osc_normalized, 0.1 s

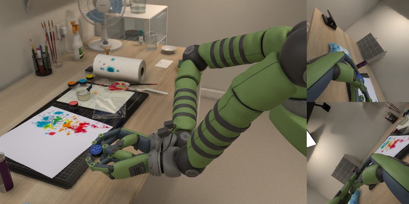R 670 -318 110, 94 35 2, 35 -93 11, 17, tips 16 20 147, 14 68 144, 6 36 68. L 674 -317 122, 39 -92 -11, -90 -40 15, 20, tips 16 -17 147, 15 -68 143, 6 -37 70. Camera 821 330 646, -37 -78 -50, -90 43 1

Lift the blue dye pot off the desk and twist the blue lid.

[0.000, 0.000, 0.000, 0.000, 0.000, 0.000, 0.68, 0.000, 0.000, 0.000, 0.005, 0.009, -0.006, 0.006, -0.001, 0.006, 0.000, 0.000, 0.000, 0.000, 0.000, 0.000, 0.90, 0.000, 0.000, 0.000, 0.000, 0.000, 0.000, 0.000, 0.000, 0.000]
